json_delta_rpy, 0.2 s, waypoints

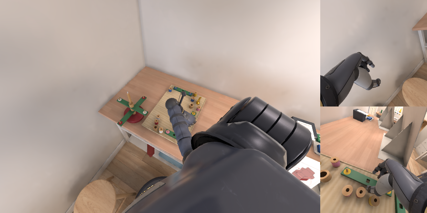R 298 -459 51, 7 -28 -96, -96 -26 1, 27, tips 15 18 125, 15 76 126, 6 43 74, -10 40 66, -22 40 59. L 341 405 256, 26 0 -97, -97 0 -26, 26, tips 15 -18 124, 15 -75 126, 7 -44 74, -10 -40 66, -22 -39 60. Base. Head -40 54. Camera 106 -47 781, 45 -38 -81, -64 -77 0

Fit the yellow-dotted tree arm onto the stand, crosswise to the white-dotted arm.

{"right": {"position": {"x": 0.9, "y": -0.2, "z": -28.6}, "rotation": {"roll": -0.2, "pitch": 0.2, "yaw": 0.0}, "thumb": {"thumb_x": 0.1, "thumb_y": 0.0, "thumb_z": 0.0}, "index": {"index_x": 0.0, "index_y": -0.1, "index_z": 0.0}, "middle": {"middle_x": 0.0, "middle_y": 0.0, "middle_z": -0.4}, "ring": {"ring_x": 0.0, "ring_y": 0.2, "ring_z": -0.4}, "little": {"little_x": 0.1, "little_y": 0.0, "little_z": 0.0}}, "left": {"position": {"x": 0.3, "y": -0.2, "z": -0.1}, "rotation": {"roll": -0.1, "pitch": 0.0, "yaw": 0.5}, "thumb": {"thumb_x": -0.1, "thumb_y": -0.2, "thumb_z": 0.0}, "index": {"index_x": -0.1, "index_y": -0.7, "index_z": -0.3}, "middle": {"middle_x": 0.0, "middle_y": -0.2, "middle_z": -0.6}, "ring": {"ring_x": -0.1, "ring_y": 0.1, "ring_z": 0.0}, "little": {"little_x": 0.2, "little_y": 0.0, "little_z": 0.0}}, "base": {"forward": 0.0, "left": 0.0, "turn_left": -0.1}, "head": {"pan": 0.1, "tilt": 0.0}}
